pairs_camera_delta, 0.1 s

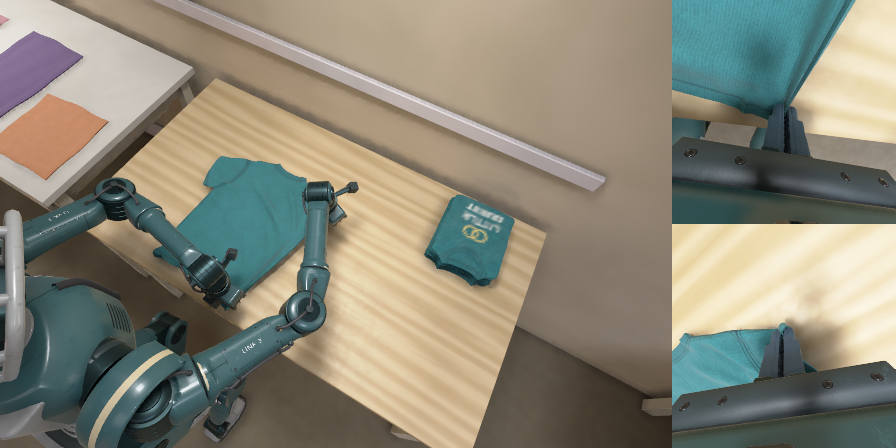R -10 -32 1134, 15 20 97, 63 73 -25, 3. L -283 210 1024, 3 50 87, 85 44 -28, 3. Base. Camera 1844, 3 -46 -89

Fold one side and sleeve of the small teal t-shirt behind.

R: position x=-12 y=-17 z=-18 rotation rx=-0.1 ry=+0.8 rz=-6.6 grip=+2 | L: position x=-1 y=-5 z=-6 rotation rx=-1.6 ry=+2.1 rz=-1.2 grip=+3 | base forward=+0 left=+0 turn_left=+0.0
